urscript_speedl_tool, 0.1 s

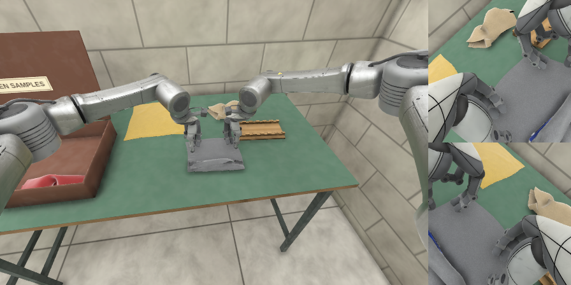R 71 504 529, 3 95 -32, -38 31 87, 29, tips 15 28 134, 25 73 136, 7 73 135, -11 43 71. L -75 504 512, 3 95 -32, -16 -31 -94, 29, tips 15 -28 135, 26 -74 136, 7 -73 135, -11 -43 71. Base. Camera 1373, 0 69 72, 100 0 0

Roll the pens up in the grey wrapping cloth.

speedl(in_tool([-0.027, 0.078, -0.011, -0.53, -0.15, -0.01]), a=5) # right
rq_move(184) # right
set_thumb([0.000, 0.000, 0.000]) # right
set_index([0.000, 0.000, 0.000]) # right
set_middle([0.000, 0.000, 0.000]) # right
set_ring([0.000, 0.000, 0.000]) # right
speedl(in_tool([-0.025, -0.080, -0.021, 0.51, -0.15, -0.02]), a=5) # left
rq_move(184) # left
set_thumb([0.000, 0.000, 0.000]) # left
set_index([0.000, 0.000, 0.000]) # left
set_middle([0.000, 0.000, 0.000]) # left
set_ring([0.000, 0.000, 0.000]) # left
set_base([0.000, 0.000, 0.00])
